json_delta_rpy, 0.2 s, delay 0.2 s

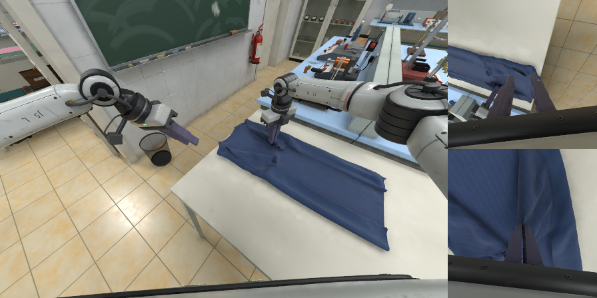R 624 -250 855, 4 -8 -100, 37 -93 9, 4. L 508 88 981, 21 -53 -82, 47 79 -39, 33. Base. Head -3 48. Camera 149 -4 1332, 67 -4 -74, -5 -100 0

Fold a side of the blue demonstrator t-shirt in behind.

{"right": {"position": {"x": -2.4, "y": 12.5, "z": 3.2}, "rotation": {"roll": -0.4, "pitch": 0.0, "yaw": -3.5}, "grip": 0.02}}
